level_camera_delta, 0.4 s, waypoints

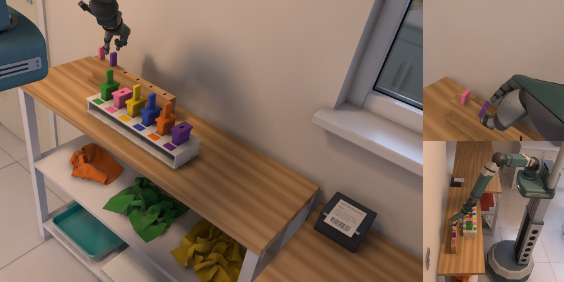R -252 578 1278, -28 94 19, 59 1 81, 20, tips 15 22 125, 15 72 126, 6 43 74. Camera 737, 9 58 81, 99 -15 0

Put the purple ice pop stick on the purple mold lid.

R500505517501500500501t500500500i500500500m500500499
